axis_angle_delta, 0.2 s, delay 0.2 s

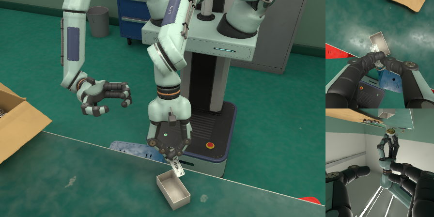R 736 -116 197, 48 86 17, -87 50 -3, 46, tips 0 -35 159, 15 34 160, -15 33 160. L 807 83 135, 21 12 -97, 45 -89 -2, 0, tips 0 12 175, 15 4 173, -15 -22 179. Camera 1340 233 772, -72 -24 -65, -32 95 0

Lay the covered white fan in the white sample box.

right position: 0.0 0.0 0.0; gripper: 4.6; thumb: 0.0 0.0 0.0; index: 0.0 0.1 0.0; middle: 0.0 0.0 0.0
left position: 3.3 0.9 -2.7; rotation: 0.92 -0.07 -0.37 0.6; thumb: 0.0 -2.5 -1.4; index: 0.0 1.1 -0.6; middle: 0.0 2.7 -1.1
